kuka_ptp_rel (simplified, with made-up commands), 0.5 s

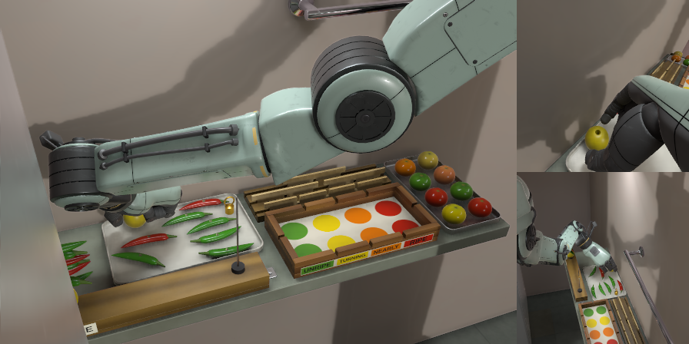R joints -29 41 35 -44 -89 151, 705 147 734, 45 -13 -89, -28 -96 0, 30, tips 20 22 148, 20 90 150, 8 52 90, -14 49 80. Torso joints 614. Camera 167 623 1296, 43 -70 -57, -85 -53 1

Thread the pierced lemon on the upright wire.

PTP_REL {A1 0.14, A2 2.19, A3 -5.96, A4 -0.14, A5 2.82, A6 2.49}
GRIP(25.0)
SET_thumb({thumb_x 0.0, thumb_y 5.1, thumb_z 0.0})
SET_index({index_x 0.2, index_y -5.2, index_z 0.0})
